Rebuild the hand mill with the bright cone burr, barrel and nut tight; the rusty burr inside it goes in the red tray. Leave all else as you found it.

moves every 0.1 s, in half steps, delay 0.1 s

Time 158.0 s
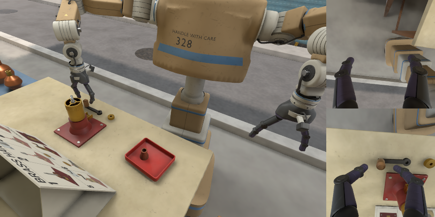C538 R415629429500600500587500451061t500461646i500539647e408534475 L597604349500600500406500534126t500575646i500426647e641506367

R502518501498498499500i500495500
R502508501t500504500i500495500
R502502501t500504500i500495500
R502500501t500504500i500495500
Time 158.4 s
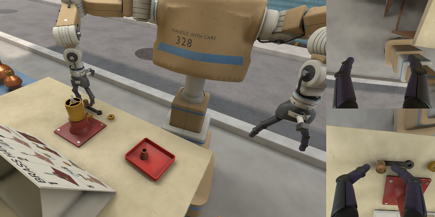C538 R415633429500600500588500453049t500467646i500533647e408536474 L597604349500600500406500534126t500575646i500426647e641506367

Rt500504500i500495500
Rt500504500i500495500
Rt500504500i500495500
Rt500504500i500495500
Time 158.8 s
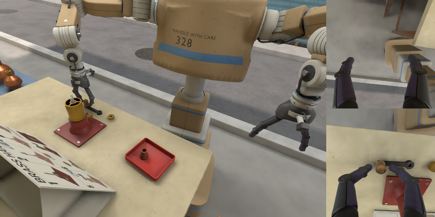C538 R415633429500600500588500453039t500472646i500527647e408536474 L597604349500600500406500534126t500575646i500426647e641506367

Rt500504500i500495500
Rt500504500i500495500
Rt500504500i500495500
Rt500504501i500495500
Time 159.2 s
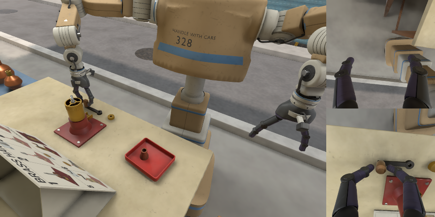C538 R415633429500600500588499453028t500477646i500522647e408536474 L597604349500600500406500534126t500575646i500426647e641506367

Rt500504501i500495500
Rt500504500i500495500
Rt500506500i500499500
Rt500508497i500488496
Rt500515493i500477489
Rt500521489i500467482
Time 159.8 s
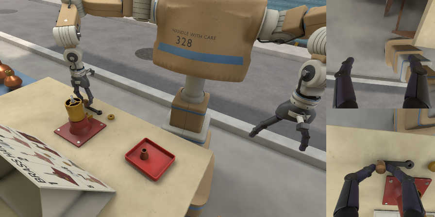C538 R415633429500600500588500453020t500482647i500518647e408536474 L597604349500600500406500534126t500575646i500426647e641506367

Rt500520490i500468483
R504492502t500520491i500469484
R504486502
R502474501
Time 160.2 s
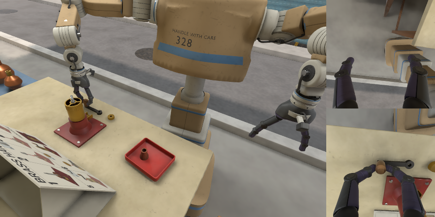C538 R415633429500600500588500453017t500483645i500517646e408536474 L597604349500600500406500534126t500575646i500426647e641506367

R500462500
R499448497
R497436492
R494420481502502501500
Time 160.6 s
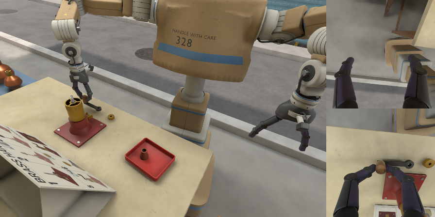C538 R415626428500600499588499453017t500483645i500517646e408534477 L597604349500600500406500534126t500575646i500426647e641506367

R490404471e503458475
R487396463500504500500e509442464
R484396459e514426462
R484398459e520418459
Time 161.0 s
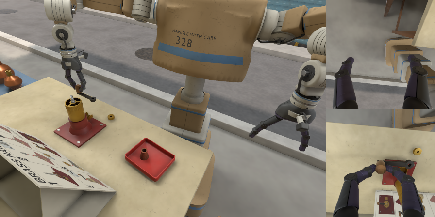C538 R412608423500600499587500451017t500483645i500517646e409527474 L597604349500600500406500534126t500575646i500426647e641506367

R483402458502502501500e527418453
R479408447e532428440
R476426439500504500500e537438429
R476464439e531466428
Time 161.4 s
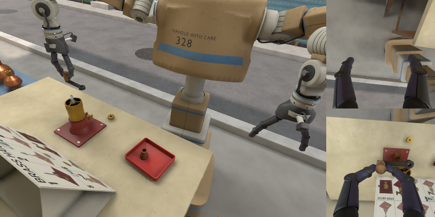C538 R408588413500600500587500450017t500483645i500517646e413510465 L597604349500600500406500534126t500575646i500426647e641506367

R477498447
R487518467
R496520489499502502500
R502512501
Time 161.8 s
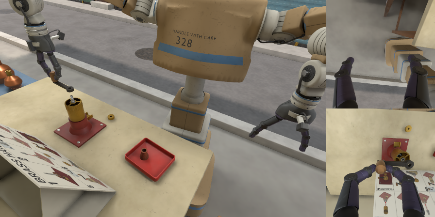C538 R403586402501600500586499449017t500483645i500517646e418507453 L597604349500600500406500534126t500575646i500426647e641506367

R503504504
hold
hold
hold
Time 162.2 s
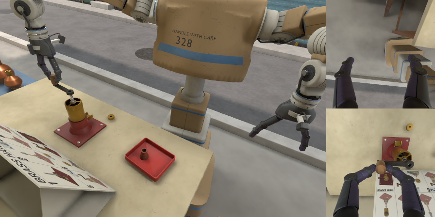C538 R403588402500600500586500448017t500483645i500517646e417508453 L597604349500600500406500534126t500575646i500426647e642506367

R503498504
R503500504
R504504502
R504508502
R502508501
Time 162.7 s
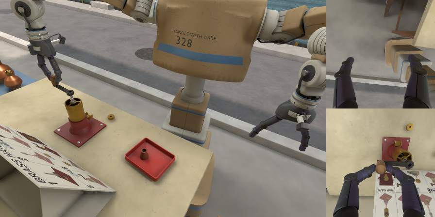C538 R403588402500600500586500448017t500483645i500517646e417508453 L597604349500600500406500534126t500575646i500426647e642506367

R502510501
R503510504
R503510504
R503508504
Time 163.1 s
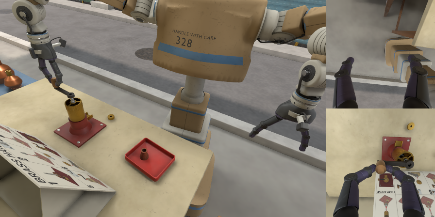C538 R403591402500600500586500448017t500483645i500517646e417510453 L597604349500600500406500534126t500575646i500426647e642506367

R501508503
R501508503
R502508501
R504508502
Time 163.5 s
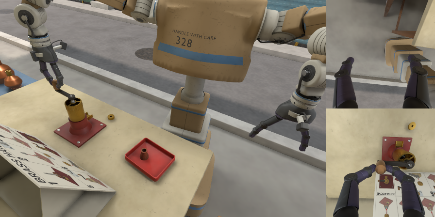C538 R403594402500600500586500448017t500483645i500517646e416511453 L597604349500600500406500534126t500575646i500426647e642506367

R501506503
hold
hold
hold
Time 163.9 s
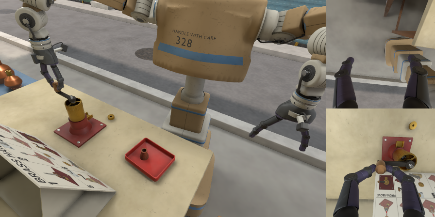C538 R403595402500600500586500448017t500483645i500517646e416512453 L597604349500600500406500534126t500575646i500426647e642506367

Rt500510496i500483493
Rt500501500i500499500
Rt500498500i500502500
R503494504t500496500i500504500
R503486504t500489500i500510500
R504476502t500483500i500514500
R502462501t500486500
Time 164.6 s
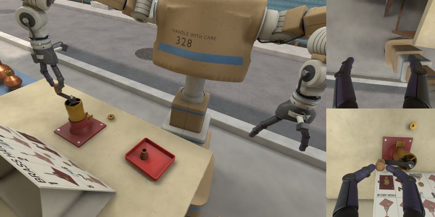C538 R403595402500600500586500448027t500477646i500521646e416512453 L597604349500600500406500534126t500575646i500426647e642506367

R506450501500496500500t500494500i500507500
R520446505500480500500
R539454510502462501500t500502500
R570474516502442501500e507476512
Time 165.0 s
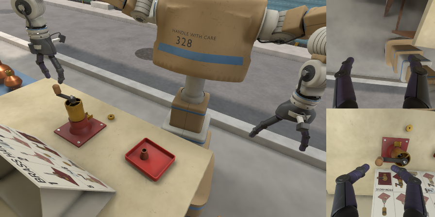C538 R405586402500600499588500453051t500465646i500533647e417507454 L597604349500600500406500534126t500575646i500426647e642506367

R593496519500428500500e504484515
R601524520500420500500e497498510
R597548520501418498500e495512496
R588564521501418498500e497518483
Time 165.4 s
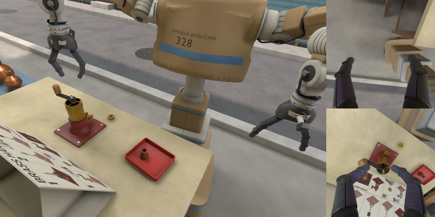C538 R421585405499600500600501500050t500466646i500533647e418504458 L598604349500600500406500534126t500575646i500426647e642506367

R582574518501418498500
R576580517501418498500
R570584516502422496500e495548455
R557588515499426497500e496564454
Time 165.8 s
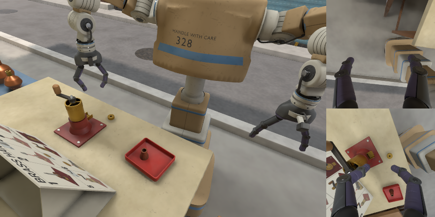C538 R438600408499600500583501556050t500466646i500533647e417508452 L597604349500600500406500534126t500575646i500426647e641506367

R546590511499434497500e497566456
R528576507498450499500e498560468
R515564505498466499500e497560479
R506564505498482499500
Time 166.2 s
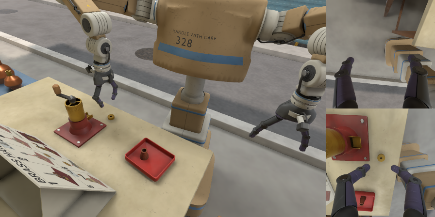C538 R448618410500600501549500587050t500466646i500533647e417521443 L597604349500600500406500534126t500575646i500426647e642506367

R501564503
R499550502
R501528503
R501510503
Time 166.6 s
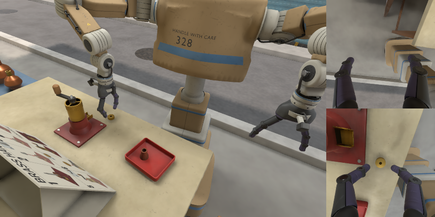C538 R449631410500600500541500591050t500466646i500533647e417531441 L597604349500600500406500534126t500575646i500426647e642506367

R501502503
hold
hold
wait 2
R500498500
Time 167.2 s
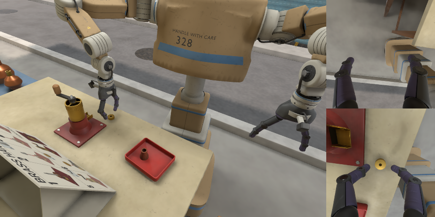C538 R449633410500600500542500591050t500466646i500533647e417532440 L598604349500600500406500534126t500575646i500426647e642506367

hold
hold
hold
R500506500t500505500i500495500
R500518500
